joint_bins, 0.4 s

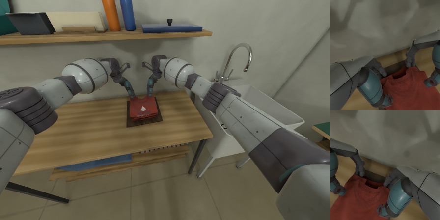R joints 100 21 -62 52 71 -80 37, 935 -101 100, -44 31 -84, 88 -3 -47, 65, tips 21 15 153, 30 100 154, 6 100 154. L joints 111 15 -88 45 92 -71 35, 942 30 103, -46 -27 -85, -88 3 47, 65, tips 21 -15 153, 30 -100 155, 6 -100 155. Torso joints 432. Base. Camera 218 -22 591, 71 -20 -68, -27 -96 0

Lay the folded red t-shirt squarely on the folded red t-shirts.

129 130 128 133 124 131 130 139 128 128 128 128 128 128 128 128 128 130 131 128 135 123 134 132 139 128 128 128 128 128 128 128 128 128 128 128 128 128
